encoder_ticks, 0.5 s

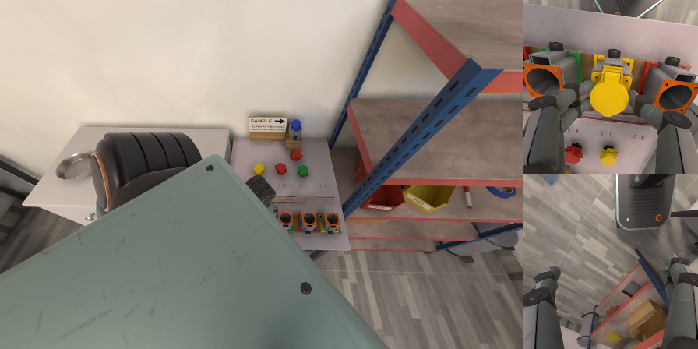R joints -46 9 138 6 -91 -83, 181 -255 99, 1 0 -100, 0 100 0, 126, tips 0 -75 146, 12 74 147, -12 74 147. L joints -32 6 130 3 -94 -33, 260 259 90, 7 3 -100, -80 59 -4, 37, tips 0 27 145, 12 -27 146, -12 -27 146. Torso joints 927. Base. Head 51 57. Camera 93 54 795, 34 42 -84, 78 -63 0
1530,2153,3614,2119,1008,1101,126,0,-75,146,12,74,147,-12,74,147,1686,2113,3525,2080,979,1674,37,0,27,145,12,-27,146,-12,-27,146,927,0,0,2048,2631,2700

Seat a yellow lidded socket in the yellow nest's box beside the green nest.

1530,2153,3614,2119,1007,1101,126,0,-75,146,12,74,147,-12,74,147,1686,2112,3524,2078,980,1673,52,0,37,146,12,-36,146,-12,-36,147,927,0,0,2048,2630,2700
